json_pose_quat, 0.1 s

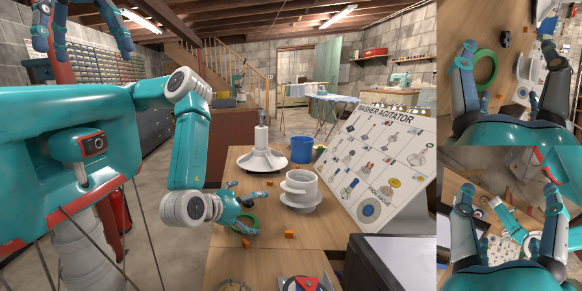R 287 -48 444, 0 0 -100, 0 100 0, 126, tips 0 -73 123, 72 0 123, 0 72 123, -72 0 123. L 481 138 57, 36 81 -47, -51 59 63, 124, tips 0 69 123, 69 0 124, 0 -68 124, -68 0 124. Base. Camera 588 -310 380, -34 89 -30, 94 33 -8
{"right": {"position": [0.287, -0.048, 0.444], "rotation": [0.001, 0.000, -1.000, -0.001], "gripper": 0.126, "thumb": [0.000, -0.073, 0.123], "index": [0.072, 0.000, 0.123], "middle": [0.000, 0.072, 0.123], "ring": [-0.072, 0.000, 0.123]}, "left": {"position": [0.481, 0.138, 0.057], "rotation": [0.293, -0.153, 0.843, 0.425], "gripper": 0.124, "thumb": [0.000, 0.069, 0.123], "index": [0.069, 0.000, 0.124], "middle": [0.000, -0.068, 0.124], "ring": [-0.068, 0.000, 0.124]}, "base": [0.000, 0.000, 0.000]}

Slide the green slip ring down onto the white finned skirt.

{"left": {"position": [0.481, 0.138, 0.052], "gripper": 0.126, "thumb": [0.000, 0.069, 0.124], "index": [0.070, 0.000, 0.123], "middle": [0.000, -0.070, 0.124], "ring": [-0.069, 0.000, 0.123]}}
